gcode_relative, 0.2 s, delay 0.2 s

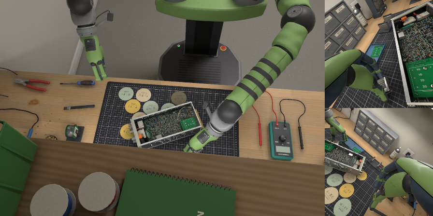R 610 -395 225, 0 0 -100, 98 22 0, 32, tips 15 17 147, 23 65 144, 6 65 144. L 814 -17 22, -1 1 -100, -70 72 2, 36, tips 14 -16 148, 24 -66 144, 6 -67 144. Camera 1134 -72 1027, -43 -9 -90, -11 99 -5

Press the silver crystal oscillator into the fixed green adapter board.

T1 G91 G1 X0.0 Y0.0 Z0.0 A0.0 B0.0 C0.0 S32.8
T2 G91 G1 X0.3 Y-0.2 Z7.3 A0.0 B0.0 C0.0 S21.0
